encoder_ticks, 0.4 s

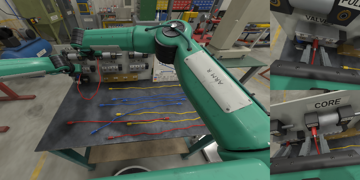R joints 110 -11 -106 59 -106 70 -102, 752 178 1075, 70 -2 -71, -2 -100 1, 26. L joints 112 49 -124 96 -118 43 -116, 764 329 965, 71 -1 -71, 0 -100 1, 26. Torso joints 569. Base. Head -6 44. Camera 140 -5 1363, 71 -7 -70, -10 -100 0
3304,1917,839,2723,838,2844,884,26,3327,2610,640,3138,700,2536,730,26,569,0,0,2048,1984,2549

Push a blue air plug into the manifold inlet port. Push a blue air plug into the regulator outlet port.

3374,2002,836,2946,848,2969,1095,26,3367,2636,653,3264,633,2703,909,26,569,0,0,2048,1983,2549
